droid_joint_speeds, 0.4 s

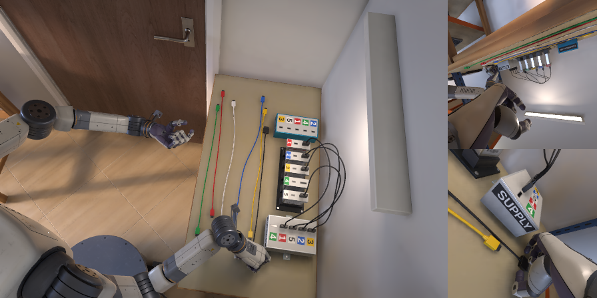R joints 5 10 28 105 -30 -95 30, 376 -541 797, -29 -11 -95, 31 -95 1, 23, tips 16 21 106, 16 74 107, 6 43 74, -10 41 66, -22 39 60. L joints 64 6 -108 47 44 59 -121, 627 -141 963, 35 -57 75, 23 82 52, 10, tips 15 -29 124, 16 -65 125, 6 -44 74, -10 -40 66, -21 -39 59. Torso joints 703. Base. Camera 207 -480 2000, 37 17 -91, 50 -86 4

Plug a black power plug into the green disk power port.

[0.00, 0.00, 0.00, 0.00, 0.00, 0.00, 0.00, 0.77, 0.000, -0.012, 0.000, 0.000, -0.006, -0.001, 0.000, 0.000, 0.000, 0.000, 0.000, 0.000, 0.000, 0.000, 0.000, 0.00, 0.00, 0.00, 0.01, 0.00, 0.00, 0.00, 0.90, 0.000, 0.000, 0.000, 0.000, 0.000, 0.000, 0.000, 0.000, 0.000, 0.000, 0.000, 0.000, 0.000, 0.000, 0.000, 0.000, 0.000, 0.000, 0.000]
